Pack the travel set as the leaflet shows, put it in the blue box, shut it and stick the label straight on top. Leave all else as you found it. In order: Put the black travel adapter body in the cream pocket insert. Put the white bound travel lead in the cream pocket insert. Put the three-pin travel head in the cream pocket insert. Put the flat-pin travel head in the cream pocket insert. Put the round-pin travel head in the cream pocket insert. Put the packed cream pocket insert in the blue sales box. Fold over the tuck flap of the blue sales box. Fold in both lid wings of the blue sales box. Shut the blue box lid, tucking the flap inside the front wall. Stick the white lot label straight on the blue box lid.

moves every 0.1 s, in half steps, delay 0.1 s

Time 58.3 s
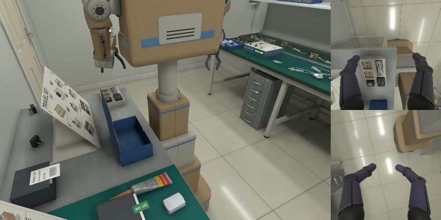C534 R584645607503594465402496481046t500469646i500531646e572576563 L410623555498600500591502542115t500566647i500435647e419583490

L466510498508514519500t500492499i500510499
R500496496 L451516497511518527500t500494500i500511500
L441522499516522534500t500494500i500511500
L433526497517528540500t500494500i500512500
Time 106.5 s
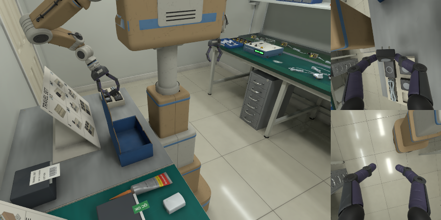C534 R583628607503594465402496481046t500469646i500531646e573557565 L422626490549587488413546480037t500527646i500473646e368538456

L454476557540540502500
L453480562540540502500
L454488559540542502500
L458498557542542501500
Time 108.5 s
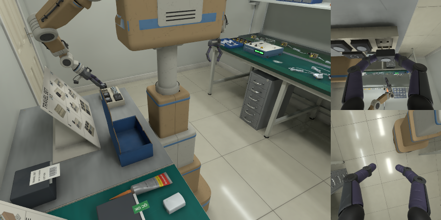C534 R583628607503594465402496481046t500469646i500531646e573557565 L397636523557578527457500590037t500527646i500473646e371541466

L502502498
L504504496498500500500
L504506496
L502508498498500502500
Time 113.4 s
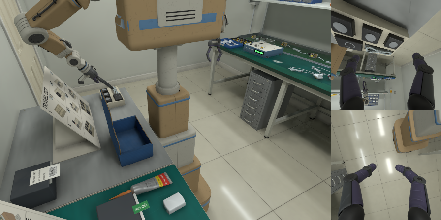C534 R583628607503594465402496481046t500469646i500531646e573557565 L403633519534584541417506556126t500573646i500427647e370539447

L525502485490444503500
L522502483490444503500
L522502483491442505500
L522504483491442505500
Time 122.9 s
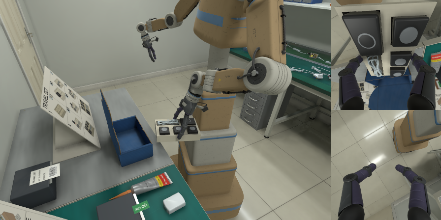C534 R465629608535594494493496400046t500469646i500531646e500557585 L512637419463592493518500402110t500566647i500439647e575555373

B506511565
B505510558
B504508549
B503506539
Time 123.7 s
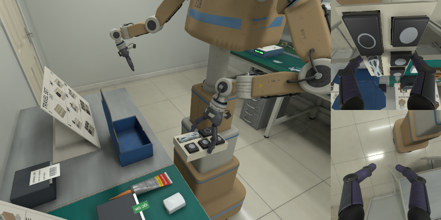C534 R437628573535594503519496402046t500469646i500531646e479557563 L531637402465592484542500409110t500566647i500439647e601555373

hold
R502500500 L502500502 B500500500
R502508500e496508502 L502508500e502514504
R502522500e494522503 L504522500e507530505
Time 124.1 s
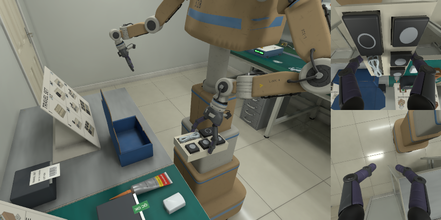C534 R437629573535594503519496402046t500469646i500531646e479557563 L531638402466592484542500409110t500566647i500439647e601556373

R504538500e494534503 L504538502e507544507
R502546500e493534507 L502548502e505548509
R502546500e492534505 L502548502e503548508
R502544500e494536505 L502544502e503546506
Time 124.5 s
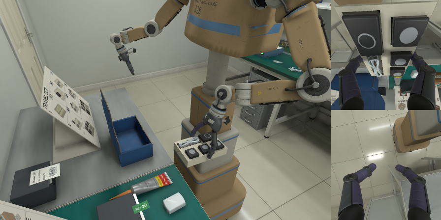C534 R437638573535594503519496402046t500469646i500531646e478565564 L532647402466593484542500409110t500566647i500439647e602566375

R502540500e496536502 L502538500e502544504
R504536502e496536502 L504536500e504542504
R504536502e496536502 L504536502e502542504
R504536500e494536503 L502538502e502544504
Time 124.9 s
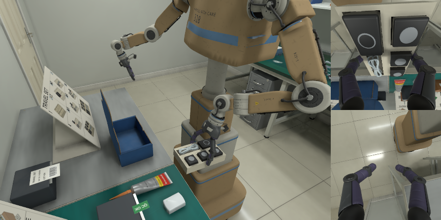C534 R438647573535594503519496402046t500469646i500531646e478573564 L532656402466592484542500409110t500566647i500439647e603575376

R502536500e494536501 L502536502e502544504
R502534500e494536501 L502532500e504542504
R502526500e496538500 L502526500e506540501
R502512500e494522501 L504514502e506528501
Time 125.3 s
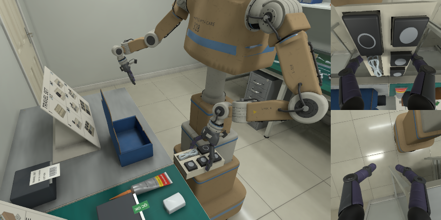C534 R438656573535594503519496402046t500469646i500531646e477581565 L531664402466592484542500409110t500566647i500439647e604584376

hold
L502498500
hold
hold
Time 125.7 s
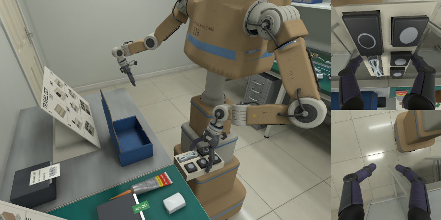C534 R437657573535594503519496402046t500469646i500531646e476582565 L531665402465592484542500409110t500566647i500439647e604585376

R493490495501500506500t500503499i500498500 L505490509500506502500
R481482488501500512500i500496499 L506478519500512504500
R468472479502498522500t500507498i500491498 L507466529501520508500
R453462473501498530500t500501500i500498500 L511454541501526510500
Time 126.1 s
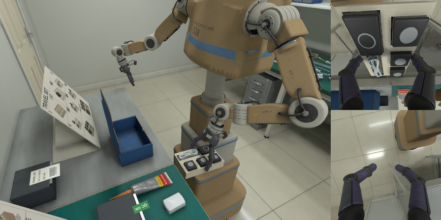C534 R434655571529596504519498402041t500471646i500529646e478584562 L532662405463592486537501407110t500566647i500439647e605583374

R441452462500498540500t500505499i500494499 L514440553502536514500
R432444451499496548500t500498501i500503501 L513426563502544516500
R433444441498492555500t500498501 L503420564500550514500
R438446434498490557500i500504501 L491420559499552512500
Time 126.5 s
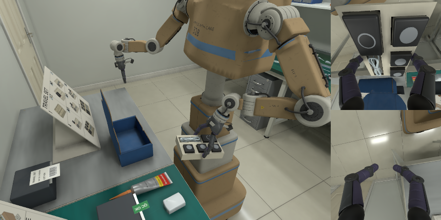C534 R420644562498600505521505402035t500474645i500525646e481589554 L533649417452588500509505400110t500566647i500439647e608579371

R456456430496488551500 L475430547499548510500
R470466431493486543500 L466440536499542508500
R480472428491486541500 L459448527498540504500
R490476429490484537500 L451458514496536500500
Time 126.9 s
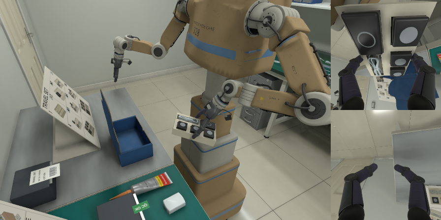C534 R409636548463593501527511404040t500472646i500528646e490594555 L527634427448584516475502403110t500566647i500439647e592573362

R498480426490480535500 L443466498494536497500
R507484417490478535500 L429464494493538495500
R519488397488472536500e546502569 L409458492491544493500e379434497
R531492382486466534500e538498554 L392454490489546493500e388434509
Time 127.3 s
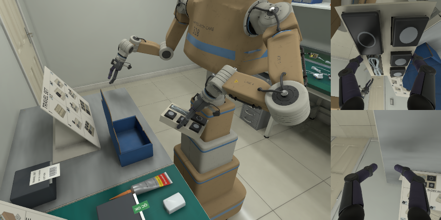C534 R408632530442580489537514408040t500472646i500528646e500596567 L513626428454585527448499414110t500566647i500439647e565561358

R537496379485464530500e528500533 L386458487489546493500e402444519
R543500380487464524500e519504510 L385466483491542493500e409452528
R545500384488464517500e511508489 L389478478491538493500
R549500382487464513500 L392488474489532493500
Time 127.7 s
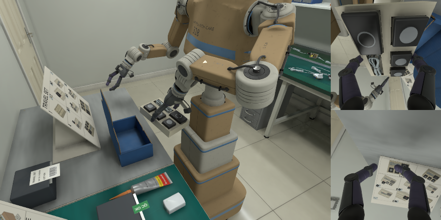C534 R416631503434567466556514419040t500472646i500528646e504597569 L489620425469589534423497436110t500566647i500439647e545551364

R550500386489464509500 L402502471489526491500
R554498385489462505500 L410510470491520491500
R556498385490460499500 L424514472491514491500
R556498389489460495500 L445514478491510495500
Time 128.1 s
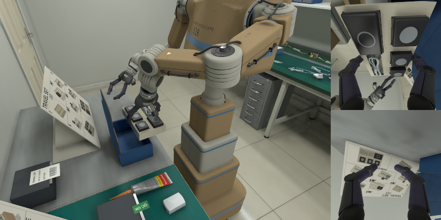C534 R426631478442559444575512435040t500472646i500528646e502598562 L468621419482593533412500452110t500566647i500439647e528544379

R557498397491462491500 L464510484494506497500
R556496403491464491500e471496443 L477504489
R547496420493468491500 L491498495496500500500
R537496437495476492500
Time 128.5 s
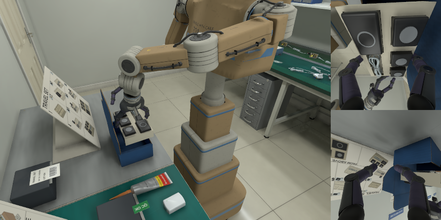C534 R437630456462558428590504456040t500472646i500528646e497598552 L460623416486594531410502456110t500566647i500439647e522542389

R525496457497482494500
R515496474498488496500
R509498491
R504498500
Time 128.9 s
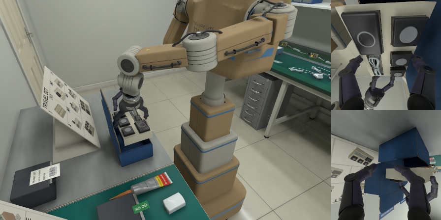C534 R442630447473557423594500467040t500472646i500528646e494597548 L460623416486594530410501456110t500566647i500439647e522542389

hold
hold
L504496500
hold
R500498502
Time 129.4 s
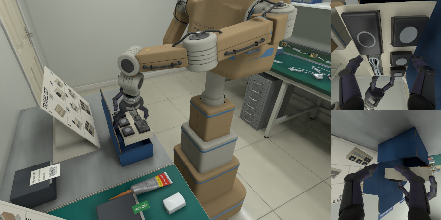C534 R442630448473557423594500467040t500472646i500528646e494597548 L460624416486594530410501456110t500566647i500439647e522542389

hold
hold
hold
R504500498
R507506493 L504498500
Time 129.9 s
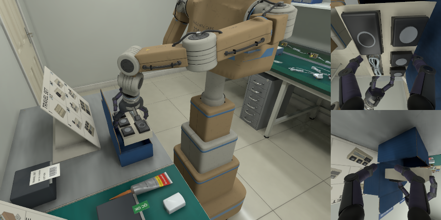C534 R442630448473557423594500467040t500472646i500528646e494597548 L460624416486594530410501456110t500566647i500439647e522542389

R509510489500502502500 L502500500498502500500
R511514487 L498502498498502498500
R509516489 L493506495498502498500
R506514495 L491508495498502498500
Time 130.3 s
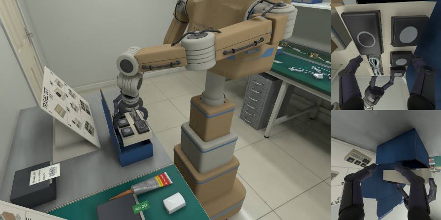C534 R443634445472557423594500466040t500472646i500528646e496597546 L459625415487595530410501457110t500566647i500439647e520542393

R502510498 L491512495
R502510502 L494512497
Ri500500501 L498516496498500502500
L500518498
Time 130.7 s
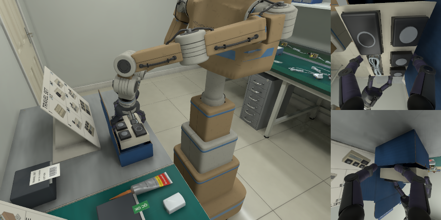C534 R443635445472556422594500466040t500472646i500528645e496597545 L457628414488595530409502458110t500565647i500439647e517544403

Ri500500502 L502520498
L504518500498500500500
L506516501
Ri500501502 L506514501
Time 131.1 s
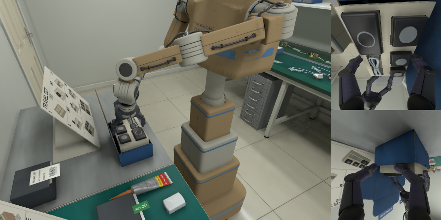C534 R443635445472556422594499466039t500472646i500528646e496597545 L456633414488595529409501458110t500565647i500439647e517547406

L504510500
L504504500
L504500500
hold
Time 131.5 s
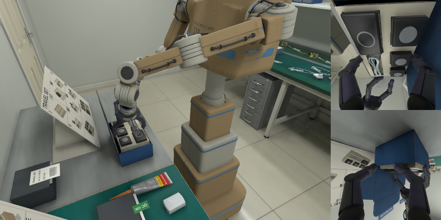C534 R443634445472556422594499466040t500472646i500528647e496597545 L457635414488595529409501458110t500565647i500439647e517548407

hold
hold
L504498500
L504502498
L504506498
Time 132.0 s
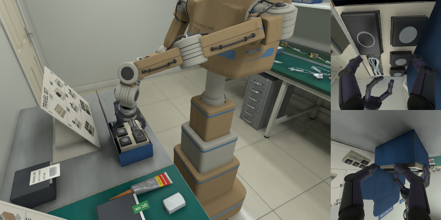C534 R443634445473556422594499466040t500472646i500528647e496597545 L456636414487595528409501458110t500565647i500439647e517549407

Ri500501501 L504506498
L504506500
L504502500
L504500498
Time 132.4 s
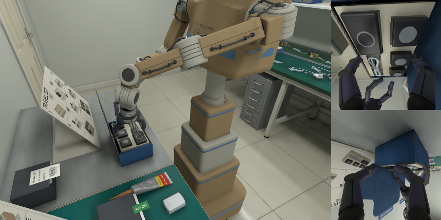C534 R443634445473556422594499466040t500472646i500528647e496597545 L457638414488595529409501458110t500565647i500439647e517550408

hold
hold
L504496500
hold
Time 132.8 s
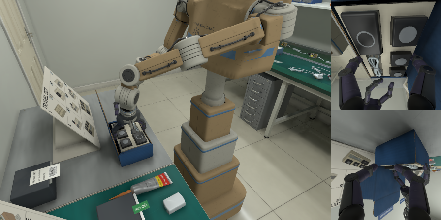C534 R443634445473556422594499466040t500472646i500528647e496597545 L457638414488595529409501458110t500565647i500439647e517550408

hold
hold
L504496500
hold
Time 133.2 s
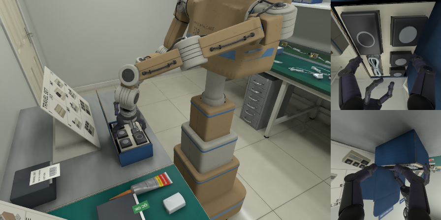C534 R443634445473556422594499466040t500472646i500528647e496597545 L457638414488595529409501458110t500565647i500439647e517550407

L504496500
hold
Lt500476502i500536499
L502498500t500489502i500517502
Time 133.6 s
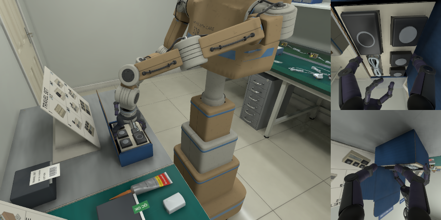C534 R443634445473556422594499466040t500472646i500528647e496597545 L457638414488595529409501458110t500565647i500439647e517550407

L502500498t500501500i500499500
L502500498500500500500t500503500i500498500
Lt500505500i500497501
Lt500505500i500498501
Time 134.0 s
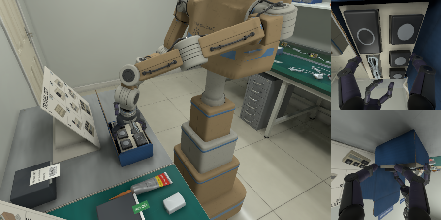C534 R443634445472556422594499466040t500472646i500528647e496597545 L456638414488595529409501458114t500565647i500435646e517550408

Lt500506499
Lt500507498
Lt500508498
Lt500509497
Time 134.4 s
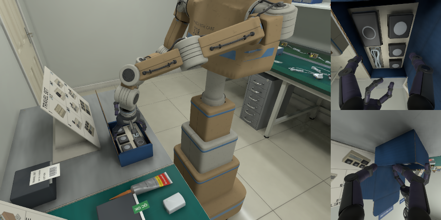C534 R443634445472556422594499466040t500472646i500528647e496597545 L456638414488595529409501458116t500565648i500433647e517550408

L500498498t500509497
Lt500510497
hold
Lt500511496
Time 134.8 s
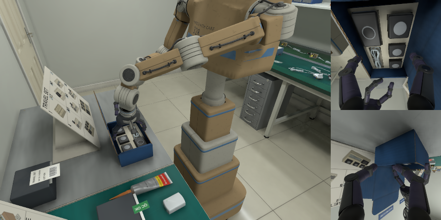C534 R443634445472556422594499466040t500472646i500528647e496597545 L456638414488595529409501458118t500567648i500432647e517550408

Lt500511496
L502498498
Lt500511496
Ri500502501
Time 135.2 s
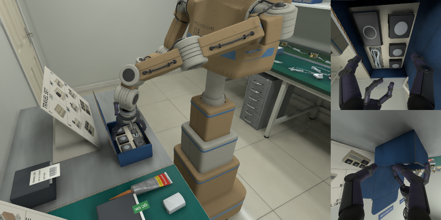C534 R443634445472556422594499466040t500472646i500528647e496597545 L456638414488595529409501458120t500569647i500433647e517550408

L504498498t500510496
L512502499500498502500e504496479
L522500502500498500500t500510496e507488455
L539496506
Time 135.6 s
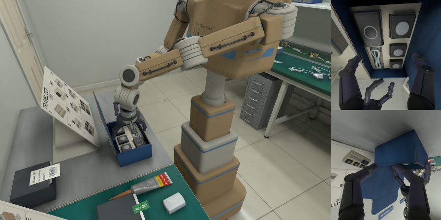C534 R443634445472556422594499466040t500472646i500528647e496597545 L457639414487595529410501457123t500573646i500433647e518549404

L547490511
L552488512502502502500t500496502i500499500
R504510502 L554492514t500491503
L548500515t500491503
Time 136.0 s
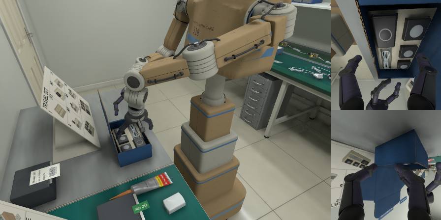C534 R443634444472556422594499466040t500472646i500528646e496597545 L467638416487595529409500458126t500577644i500432647e526550385

L538506514t500494501
L527514509
L513518505
L502514502500500500500
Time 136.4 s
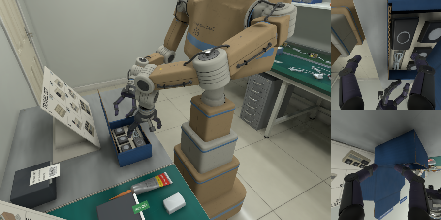C534 R443634444472556422594499466040t500472646i500528646e496597545 L473640418487595529409501458121t500569646i500432647e529553381

L496508498
L491502495
L489500493
L489498493
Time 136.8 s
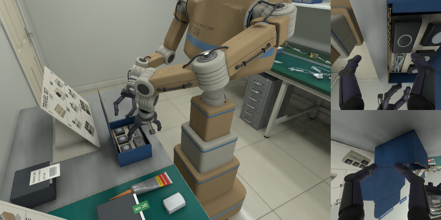C534 R443634444472556422594499466040t500472646i500528646e496597545 L472642418487595529409501458120t500568646i500432647e528553383

L492498497
L496496498
L502494500
L508488497
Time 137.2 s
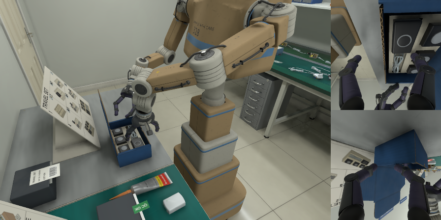C534 R443634444472556422594499466040t500472646i500528646e496597545 L470642417487595529409501458120t500568646i500432647e527553384

L511482495
L513482492
L511486493
L508490495
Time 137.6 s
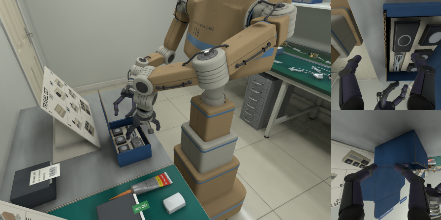C534 R443634444472556422594500466039t500472646i500528646e496597545 L472639415487595529409501458120t500569646i500432647e529552381

Ri500503501 L504494498
hold
hold
hold
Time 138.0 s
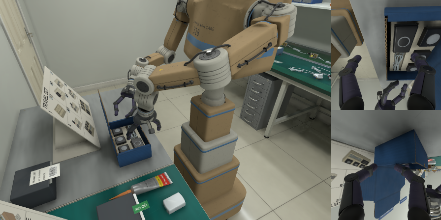C534 R443634444472556422594500466040t500472646i500528646e496597545 L472638415487595529409501458120t500569646i500432647e529551380

hold
hold
L502496502
Ri500503502
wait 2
L502492500t500490500i500510500
L502486500t500488500i500511500
L502478502i500511500
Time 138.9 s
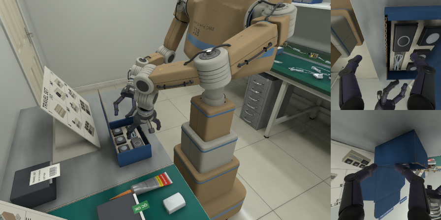C534 R443634444472556422594499466039t500472646i500528647e496597545 L472637415487595529409501458105t500561646i500439647e529551380

L504470502t500494500i500510500
L509456505504500504500t500496500i500511500
Ri500504501 L515442508509500505500t500496500i500511500
L523426511513500509500t500494500i500511500
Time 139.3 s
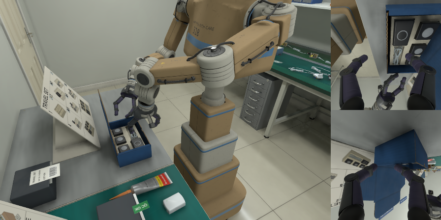C534 R443634444472556422594499466040t500472646i500528647e496597545 L474628416485594531410500457086t500554646i500451647e532547375

L530418517517500512500t500493500i500511500
L539424522526498515500t500492500i500511500
L545438525532498519500t500492500i500512500
L549464523537498524500t500492500i500512500
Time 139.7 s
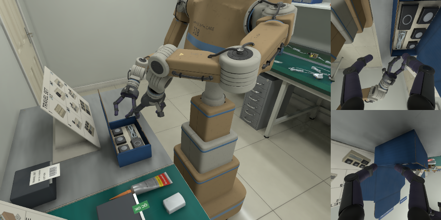C534 R443634444472556422594499466040t500472646i500528646e496597545 L481613420474585546410497456065t500545646i500464647e546547363

L550490519541498528500t500492500i500513500
L547514505546498529500t500489500i500513500
L545526491550498533500t500488500i500506500
L539526471552496532500t500488500i500506500
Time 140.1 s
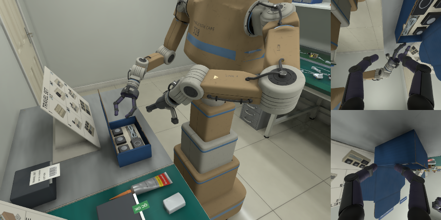C534 R443634444472556422594500466040t500472646i500528646e496597545 L490614422458560568412493453039t500533646i500477647e570558355

L533516456550496533500t500488500
L522492443544496531500t500498499i500507498
L513468434539494528500t500492497i500516494
L500444432533494524500t500497499i500505498
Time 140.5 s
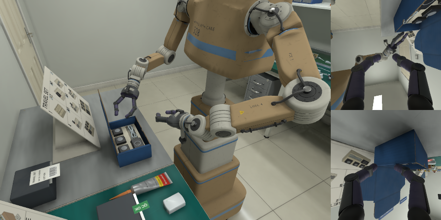C534 R443634444472556422594500466039t500472646i500528646e496597545 L494611411447525581416491447023t500524645i500485645e583563356

L490428433527496521500t500490498i500510497
Ri500505502 L480414434520496516500t500500502i500492503
L474406432516496514500t500500502i500492503
L471400435514496515500
